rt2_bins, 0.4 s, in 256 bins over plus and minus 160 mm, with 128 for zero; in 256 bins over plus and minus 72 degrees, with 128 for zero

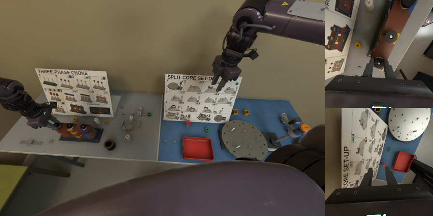R 456 -354 313, 0 0 -100, -100 0 0, 33. L 547 466 127, 0 0 -100, -100 1 0, 27. Base. Camera 127 -16 708, 55 -14 -82, -24 -97 0

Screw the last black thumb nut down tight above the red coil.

0 128 128 128 128 128 128 178 128 128 129 128 128 128 170 128 128 128
